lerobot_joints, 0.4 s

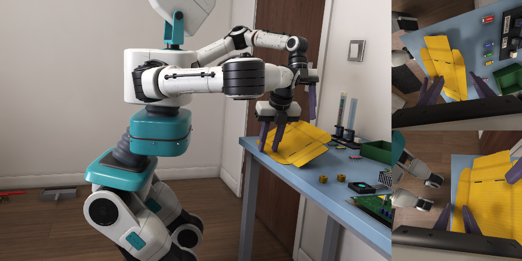R joints 100 41 -97 109 -70 69 -37, 406 -65 17, -8 37 -93, 98 22 0, 35. L joints 122 25 -115 84 130 -64 151, 520 36 112, 8 -36 -93, 98 21 0, 80. Torso joints 203. Base. Camera 259 -1160 328, -8 97 -24, 99 10 5
{"right_j1.pos": 100.1, "right_j2.pos": 40.9, "right_j3.pos": -96.8, "right_j4.pos": 109.2, "right_j5.pos": -69.9, "right_j6.pos": 69.4, "right_j7.pos": -37.5, "right_grip.pos": 27, "left_j1.pos": 122.1, "left_j2.pos": 24.6, "left_j3.pos": -115.1, "left_j4.pos": 84.3, "left_j5.pos": 130.5, "left_j6.pos": -64.3, "left_j7.pos": 151.0, "left_grip.pos": 62, "t1.pos": 203.4, "forward.pos": 0.0, "left.pos": 0.0, "turn_left.pos": 0.0}

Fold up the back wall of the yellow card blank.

{"right_j1.pos": 100.0, "right_j2.pos": 40.8, "right_j3.pos": -96.9, "right_j4.pos": 109.1, "right_j5.pos": -69.9, "right_j6.pos": 69.4, "right_j7.pos": -37.5, "right_grip.pos": 27, "left_j1.pos": 120.1, "left_j2.pos": 24.7, "left_j3.pos": -117.3, "left_j4.pos": 86.5, "left_j5.pos": 129.0, "left_j6.pos": -60.0, "left_j7.pos": 151.3, "left_grip.pos": 31, "t1.pos": 203.4, "forward.pos": 0.0, "left.pos": 0.0, "turn_left.pos": 0.0}
